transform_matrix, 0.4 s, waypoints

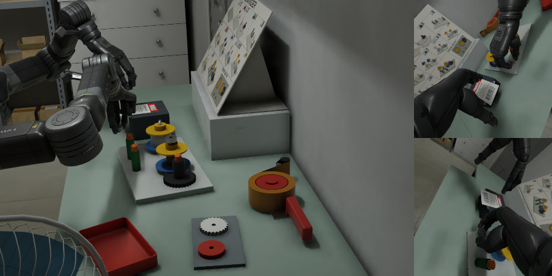R 458 47 946, 0 0 -100, 41 91 0, 21, tips 15 28 124, 24 64 125, 6 64 125, -10 43 56, -22 42 50. L 453 195 1020, 0 0 -100, -82 58 0, 96, tips 15 12 123, 21 -106 124, 4 -106 125, -13 -107 122, -28 -104 102. Base. Camera 442 -1449 1537, 16 90 -40, 98 -19 -4
right matrix: -0.913 0.408 -0.001 0.458 0.408 0.913 0.002 0.047 0.002 0.001 -1.000 0.946; gripper: 0.021; thumb: 0.015 0.028 0.124; index: 0.024 0.064 0.125; middle: 0.006 0.064 0.125; ring: -0.010 0.043 0.056; little: -0.022 0.042 0.050
left matrix: -0.579 -0.815 0.001 0.453 -0.815 0.579 0.000 0.195 -0.001 0.000 -1.000 1.020; gripper: 0.096; thumb: 0.015 0.012 0.123; index: 0.021 -0.106 0.124; middle: 0.004 -0.106 0.125; ring: -0.013 -0.107 0.122; little: -0.028 -0.104 0.102
base: 0.000 0.000 0.000

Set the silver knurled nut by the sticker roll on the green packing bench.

right matrix: -0.781 0.625 -0.001 0.405 0.625 0.781 0.000 0.061 0.000 0.000 -1.000 0.901; gripper: 0.006; thumb: 0.016 0.042 0.120; index: 0.023 0.060 0.123; middle: 0.006 0.056 0.122; ring: -0.010 0.044 0.055; little: -0.021 0.042 0.050
left matrix: -0.579 -0.815 0.001 0.453 -0.815 0.579 0.000 0.195 -0.001 -0.001 -1.000 1.020
